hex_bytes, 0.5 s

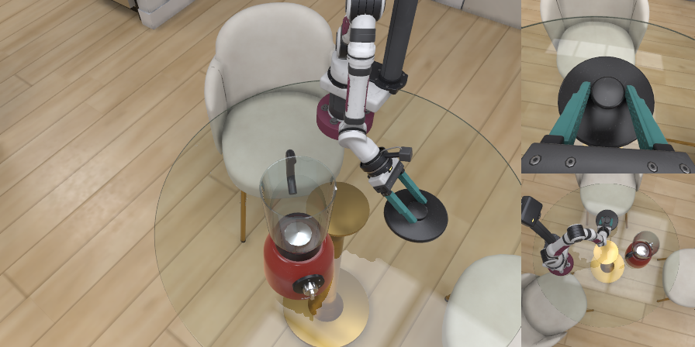R 302 928 568, 62 67 -41, -55 0 -84, 51. Camera 1030, -6 80 60, 100 7 0

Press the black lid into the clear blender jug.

94087E63A7408008AE7D6
